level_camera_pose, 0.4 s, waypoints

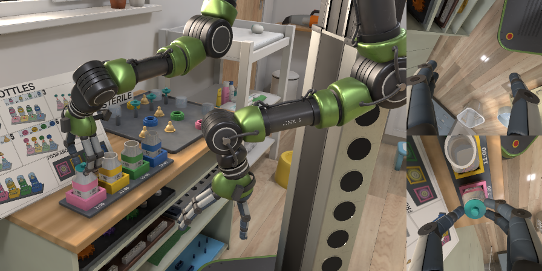R -273 478 850, 0 100 0, 78 0 -62, 34, tips 0 -25 145, 12 25 146, -12 25 146. L 50 545 710, -30 95 -5, 94 30 16, 126, tips 0 75 145, 12 -74 147, -12 -74 147. Base. Camera 592, 2 41 91, 100 -5 0
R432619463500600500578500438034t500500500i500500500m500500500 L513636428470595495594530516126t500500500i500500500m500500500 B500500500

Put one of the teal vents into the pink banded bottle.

R432619463500600500578500438035t500498500i500502500m500502500
